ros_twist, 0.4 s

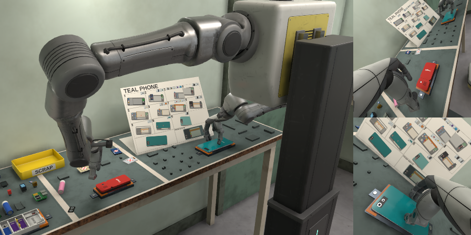R 416 -158 34, -6 0 -100, 100 -5 -6, 47, tips 13 19 134, 25 82 135, 7 83 135, -11 43 72. L 396 444 96, -1 0 -100, -77 64 1, 20, tips 15 -25 122, 17 -76 124, 7 -47 80, -11 -43 71. Base. Camera -518 901 697, 69 -62 -37, -66 -75 2

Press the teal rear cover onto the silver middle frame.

right_twist: {linear: {x: -0.022, y: 0.000, z: -0.001}, angular: {x: 0.00, y: 0.00, z: 0.00}}
right_gripper: {position: 0.047}
right_thumb: {thumb_x: 0.000, thumb_y: 0.000, thumb_z: 0.000}
right_index: {index_x: 0.000, index_y: 0.000, index_z: 0.000}
right_middle: {middle_x: 0.000, middle_y: 0.000, middle_z: 0.000}
right_ring: {ring_x: 0.000, ring_y: 0.000, ring_z: 0.000}
left_twist: {linear: {x: 0.000, y: 0.000, z: 0.000}, angular: {x: 0.00, y: 0.00, z: 0.00}}
left_gripper: {position: 0.020}
left_thumb: {thumb_x: 0.000, thumb_y: 0.000, thumb_z: 0.000}
left_index: {index_x: 0.000, index_y: 0.000, index_z: 0.000}
left_middle: {middle_x: 0.000, middle_y: 0.000, middle_z: 0.000}
left_ring: {ring_x: 0.000, ring_y: 0.000, ring_z: 0.000}
cmd_vel: {linear: {x: 0.000, y: 0.000}, angular: {z: 0.000}}
